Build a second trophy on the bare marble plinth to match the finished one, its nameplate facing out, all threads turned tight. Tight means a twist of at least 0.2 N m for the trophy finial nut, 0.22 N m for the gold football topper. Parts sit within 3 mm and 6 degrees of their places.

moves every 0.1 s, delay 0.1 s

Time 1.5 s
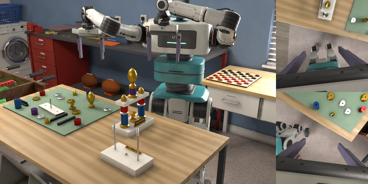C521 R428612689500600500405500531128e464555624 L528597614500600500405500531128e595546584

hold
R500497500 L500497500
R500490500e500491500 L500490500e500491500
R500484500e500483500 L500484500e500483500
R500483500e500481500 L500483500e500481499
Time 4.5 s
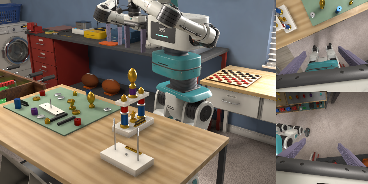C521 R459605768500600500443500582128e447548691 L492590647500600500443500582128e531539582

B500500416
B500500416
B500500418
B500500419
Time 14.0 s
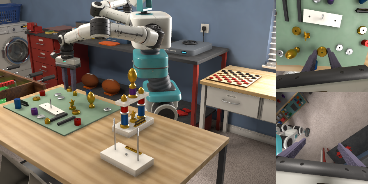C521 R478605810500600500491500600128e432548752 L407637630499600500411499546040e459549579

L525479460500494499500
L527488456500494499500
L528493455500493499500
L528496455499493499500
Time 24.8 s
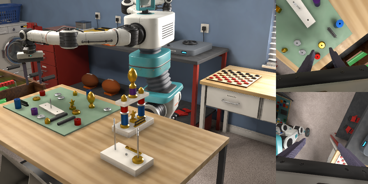C521 R548605816500600500544500590128e479548790 L354635644500600500405500470057e417566603

hold
hold
hold
hold
Le499507500
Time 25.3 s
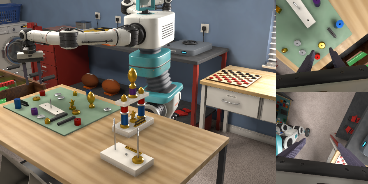C521 R548605816500600500544500590128e478548790 L354635644500600500405500470057e417566603

Le500512499
Re500501500 Le500513500
Re500501500 Le500514501
Le499514502
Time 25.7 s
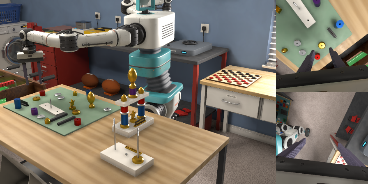C521 R548605816500600500544500590128e479548790 L354635644500600500405500470057e417570603

Le500515502
Le500517503
Le499514504
Le500515504
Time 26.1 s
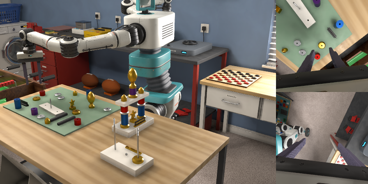C521 R548605816500600500544500590128e479548790 L354635644500600501405500470057e417577603

Le500513504
hold
hold
hold
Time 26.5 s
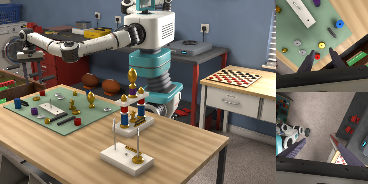C521 R548605816500600500544500590128e479548790 L354635644500600500405500470057e417582605

L500507500
L500516500
L500526499
L500531499
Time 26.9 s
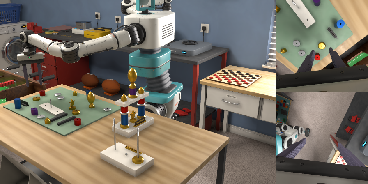C521 R548605816500600500544500590128e479548790 L354638644500600500405500470057e417583605

L500527499
L500519500
L500510500
hold
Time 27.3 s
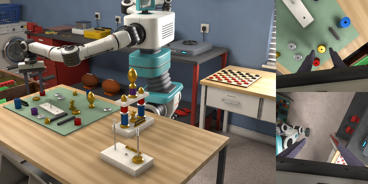C521 R548605816500600500544500590128e479548790 L354650643500600500405500470057e418587604

hold
hold
L501510500500499500500
L502519499
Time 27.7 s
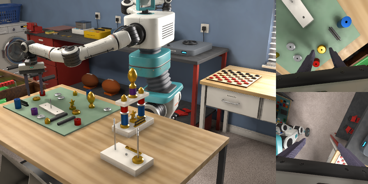C521 R548605816500600500544500590128e479548790 L354651643500600500405500470057e419587604

L501517499
L500510500
L500505500
hold
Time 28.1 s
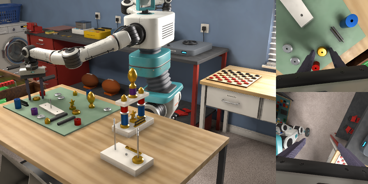C521 R548605816500600500544500590128e479548790 L355657643500600500405500469057e419589604

hold
L500500500499500501460
L500500500499500501460
L500500500500500500460
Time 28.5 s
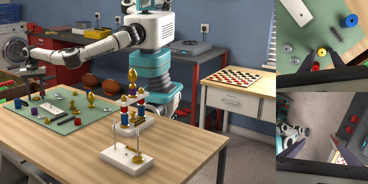C521 R548605816500600500544500590128e479548790 L355658643499600499405499469057e419590604

hold
L500499500500500500460
hold
L500500500
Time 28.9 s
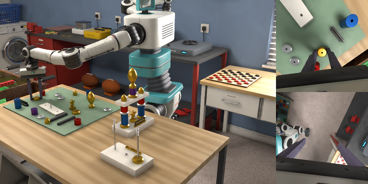C521 R548605816500600500544500590128e479548790 L355657643499600500405499469040e419590604

hold
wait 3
L501489499
L502476496
L508467486
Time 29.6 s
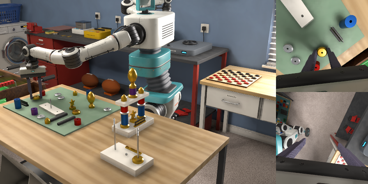C521 R548605816500600500544500590128e479548790 L355654643499600500405499469040e419589604

L515465475
L520473465
L525484458
L527490454
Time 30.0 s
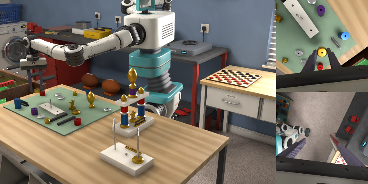C521 R548605816500600500544500590128e479548790 L362642631499600499405498469040e424583593

L527491454
L527491454
L527491454
L527492454
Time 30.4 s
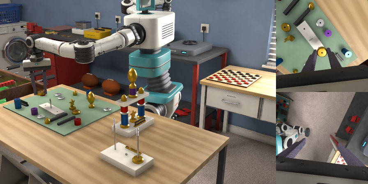C521 R548605816500600500544500590128e479548790 L374637610499600499405499469040e439576577

L527492454
L528491455
L529491456
L530491456
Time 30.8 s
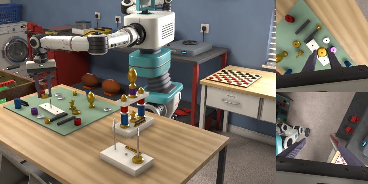C521 R548605816500600500544500590128e479548790 L386634590499600500405499469040e455565567

L530491456
L532491458
L533491459e535484497
L534491459e534489498
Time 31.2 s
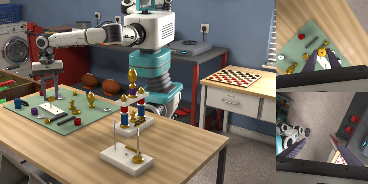C521 R548605816500600500544500590128e479548790 L399630571499600500405499469040e472554564

L534492459e533491500
L535492460e532490502
L536491462e531492503
L538490462e529495503
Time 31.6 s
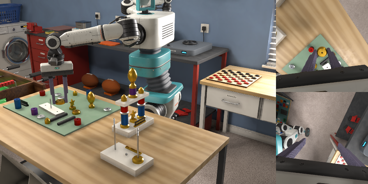C521 R548605816500600500544500590128e479548790 L415626553499600500405499469040e488550563

L539491463500500499500e527497504
L539491464e525497505
L539491465e525498506
L540491466e522500505
